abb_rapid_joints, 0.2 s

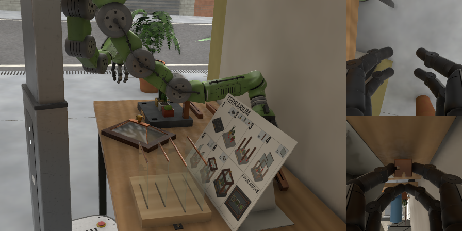R joints 14 32 12 56 94 120 133, 556 -499 97, -19 -68 -71, 96 -27 0, 20, tips 18 -18 146, 18 17 146, -18 7 146, -18 -6 146. L joints 46 0 41 74 114 155 -19, 381 506 77, 0 0 -100, -5 100 0, 33, tips 18 25 146, 18 -24 147, -18 -24 147, -18 25 147. Torso joints 717. Base. Camera -373 -1434 672, 46 81 -36, 88 -47 6
T_ROB_R: MoveAbsJ [14.1,31.8,11.5,56.1,93.6,120.4,133.4], vmax, fine, tool0;
T_ROB_R: g_MoveTo 19.6;
T_ROB_R: Set_thumb [18.5,-18.5,146.2];
T_ROB_R: Set_index [18.4,17.2,146.2];
T_ROB_R: Set_middle [-18.4,6.6,145.8];
T_ROB_R: Set_ring [-18.4,-5.5,145.9];
T_ROB_L: MoveAbsJ [46.0,0.2,41.0,74.0,114.3,154.7,-18.9], vmax, fine, tool0;
T_ROB_L: g_MoveTo 33.4;
T_ROB_L: Set_thumb [18.4,25.0,146.4];
T_ROB_L: Set_index [18.4,-24.4,146.8];
T_ROB_L: Set_middle [-18.4,-24.4,146.8];
T_ROB_L: Set_ring [-18.4,24.7,146.7];
Set_torso [716.8];
Set_base [0.0,0.0,0.0];

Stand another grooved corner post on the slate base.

T_ROB_R: MoveAbsJ [13.4,31.3,18.0,57.9,88.3,132.0,121.8], vmax, fine, tool0;
T_ROB_R: g_MoveTo 4.9;
T_ROB_R: Set_thumb [18.5,-13.3,144.6];
T_ROB_R: Set_index [18.4,9.6,143.3];
T_ROB_R: Set_middle [-18.4,-0.4,142.8];
T_ROB_R: Set_ring [-18.4,1.5,142.9];
T_ROB_L: g_MoveTo 34.1;
T_ROB_L: Set_thumb [18.4,25.5,146.8];
T_ROB_L: Set_index [18.4,-24.7,146.8];
T_ROB_L: Set_middle [-18.4,-24.7,146.8];
T_ROB_L: Set_ring [-18.4,25.0,146.8];
Set_base [0.0,0.1,0.0];
